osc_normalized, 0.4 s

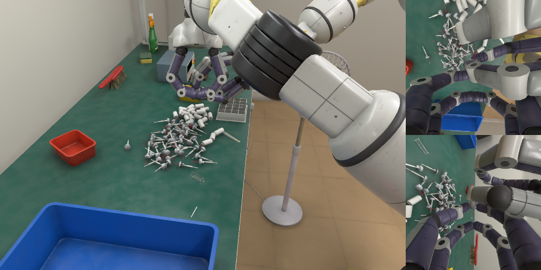R 852 165 197, 58 75 -33, 29 18 94, 13, tips 30 -20 234, 29 19 234, -29 9 233, -29 -9 233. L 799 242 204, -14 22 -97, -83 -55 -1, 12, tips 30 19 211, 29 -19 211, -29 -9 210, -29 10 209. Camera 249 948 663, 50 -67 -56, -80 -60 0

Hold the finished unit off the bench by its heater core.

[0.000, -0.001, 0.000, 0.000, 0.000, 0.000, 1.00, 0.000, 0.000, 0.000, 0.000, 0.000, 0.000, 0.000, 0.000, 0.000, 0.000, 0.000, 0.000, 0.014, 0.010, 0.000, 0.000, 0.000, 0.000, 1.00, 0.000, 0.000, 0.000, 0.000, 0.000, 0.000, 0.000, 0.000, 0.000, 0.000, 0.000, 0.000]
